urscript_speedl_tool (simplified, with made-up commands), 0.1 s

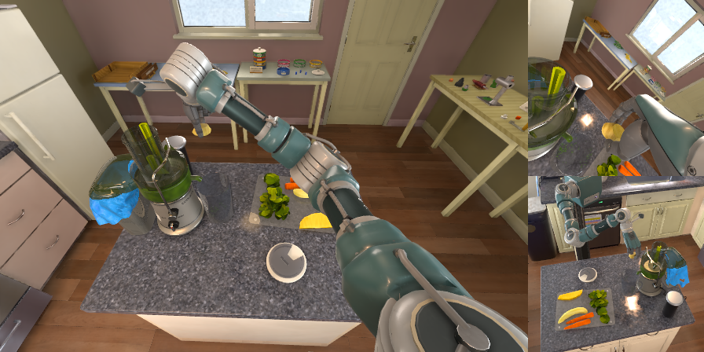R -182 330 521, -1 100 7, -23 -7 97, 30, tips 15 22 124, 24 65 126, 6 69 125, -10 42 57, -22 42 52. Base. Head -28 45. Camera 724, 0 71 71, 100 0 0

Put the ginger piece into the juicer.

speedl(in_tool([0.202, 0.028, -0.135, 0.00, 0.00, 0.00]), a=5)
rq_move(213)
set_thumb([0.000, 0.000, 0.000])
set_index([0.000, 0.000, 0.000])
set_middle([0.000, 0.000, 0.000])
set_ring([0.000, 0.000, 0.000])
set_little([0.000, 0.000, 0.000])
set_base([0.000, 0.000, 0.00])
set_head([0.00, 0.00])
